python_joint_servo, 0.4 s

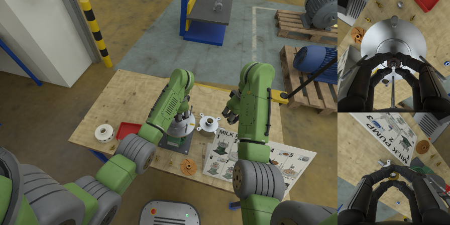R joints 4 -15 85 44 118 150 -10, 501 -231 1065, 0 0 -100, -55 83 0, 0, tips 20 -2 145, 18 5 147, -18 1 145, -18 -5 146. L joints -23 11 49 45 132 132 9, 542 -1 983, 0 0 -100, 83 55 0, 5, tips 19 11 145, 18 -11 145, -18 -10 145, -18 10 145. Torso joints 827. Base. Head 6 56. Camera 105 6 1662, 56 5 -83, 10 -100 0
right.servo_j([0.077, -0.270, 1.489, 0.768, 2.057, 2.623, -0.178])
right.gripper.move(0.000)
right.move_thumb(0.020, -0.002, 0.145)
right.move_index(0.018, 0.005, 0.147)
right.move_middle(-0.018, 0.001, 0.145)
right.move_ring(-0.018, -0.005, 0.146)
left.servo_j([-0.406, 0.189, 0.851, 0.786, 2.301, 2.298, 0.151])
left.gripper.move(0.005)
left.move_thumb(0.019, 0.011, 0.145)
left.move_index(0.018, -0.011, 0.145)
left.move_middle(-0.018, -0.010, 0.145)
left.move_ring(-0.018, 0.010, 0.145)
torso.move(0.827)
base.move(0.000, 0.000, 0.000)
head.move(0.097, 0.975)

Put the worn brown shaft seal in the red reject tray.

right.servo_j([0.076, -0.270, 1.490, 0.767, 2.056, 2.623, -0.178])
right.move_thumb(0.019, 0.002, 0.143)
right.move_index(0.018, -0.006, 0.142)
right.move_middle(-0.018, -0.006, 0.141)
right.move_ring(-0.018, 0.003, 0.143)
left.servo_j([-0.364, 0.144, 1.146, 0.677, 2.091, 2.582, -0.102])
left.gripper.move(0.000)
left.move_thumb(0.018, 0.003, 0.142)
left.move_index(0.018, 0.001, 0.141)
left.move_middle(-0.018, 0.001, 0.141)
left.move_ring(-0.018, -0.001, 0.141)
